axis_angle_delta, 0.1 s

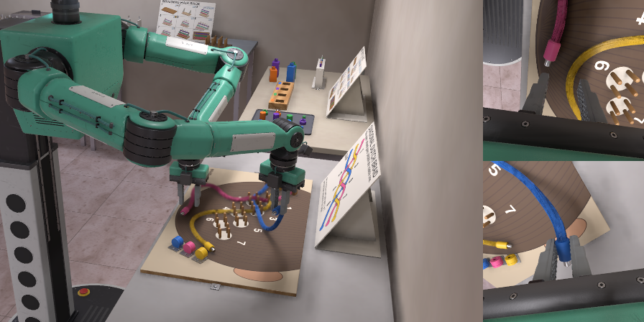R 694 -162 177, 0 0 -100, 90 -43 0, 17. L 405 6 64, 1 0 -100, 100 0 1, 38. Base. Camera 783 -1389 882, -14 89 -42, 98 18 5

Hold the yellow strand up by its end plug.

right position: 0.0 0.0 0.0; gripper: 0.0
left position: 1.9 -2.8 0.1; rotation: 0.00 0.01 1.00 9.3
base: 0.0 0.0 0.0
